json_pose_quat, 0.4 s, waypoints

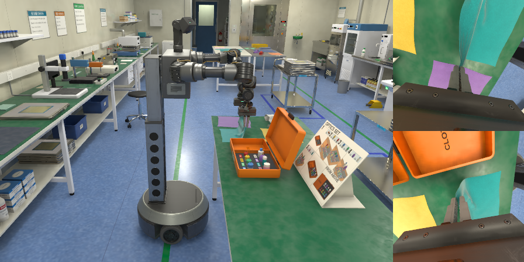R 497 -179 113, 0 0 -100, -100 2 0, 7. L 496 40 114, 0 0 -100, -100 1 0, 2. Base. Camera 158 -2020 784, 1 93 -36, 100 0 1
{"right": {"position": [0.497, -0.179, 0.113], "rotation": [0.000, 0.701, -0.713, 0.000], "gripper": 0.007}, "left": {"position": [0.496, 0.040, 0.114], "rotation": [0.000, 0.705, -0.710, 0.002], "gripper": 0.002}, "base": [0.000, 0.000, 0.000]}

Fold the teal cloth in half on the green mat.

{"right": {"position": [0.490, -0.179, 0.113], "gripper": 0.005}, "left": {"position": [0.488, 0.042, 0.113], "rotation": [0.000, 0.704, -0.710, 0.001], "gripper": 0.000}}
